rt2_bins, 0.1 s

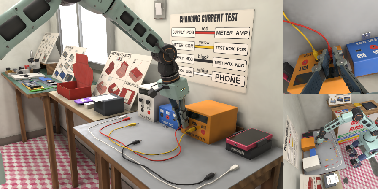R 703 -79 810, 35 -1 -94, 0 100 -1, 10. Base. Camera 47 -700 1152, 58 77 -25, 80 -60 -1

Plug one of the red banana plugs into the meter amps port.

0 128 128 128 128 128 128 244 128 128 128
